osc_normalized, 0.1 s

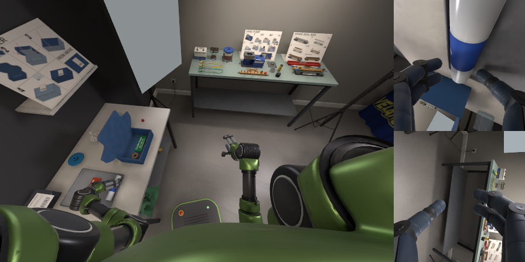R 440 -260 243, 83 9 -54, 54 6 84, 40, tips 0 -29 145, 12 28 147, -12 28 147. L 390 489 39, 45 -45 -77, 30 89 -34, 49, tips 0 34 145, 12 -32 146, -12 -32 146. Base. Camera 101 -12 952, 53 -10 -84, -18 -98 0

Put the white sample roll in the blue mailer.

[0.000, 0.000, 0.000, 0.000, 0.000, 0.000, 0.37, 0.000, 0.000, 0.000, 0.000, 0.000, 0.000, 0.000, 0.000, 0.000, -0.001, -0.002, -0.008, 0.000, 0.000, 0.000, 0.23, 0.000, 0.000, 0.000, 0.000, 0.000, 0.000, 0.000, 0.000, 0.000, 0.000, 0.000, 0.000]
